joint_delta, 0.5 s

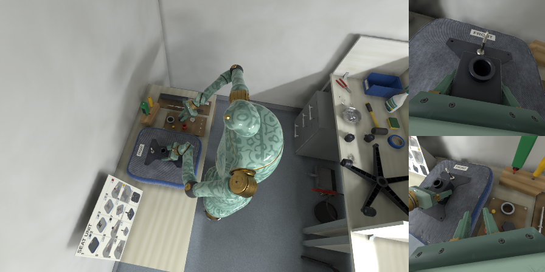R joints -16 74 -9 132 47 -43 -139, 394 -300 195, 63 31 -71, 44 -90 0, 28. L joints 52 1 -94 78 22 -85 -65, 493 -75 87, 76 -10 -65, -13 -99 0, 80. Torso joints 394. Base. Camera 256 533 1517, -2 -47 -88, -100 -4 4

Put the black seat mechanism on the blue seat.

R447484499514464459550500 L499504503510502494500530 B500500500
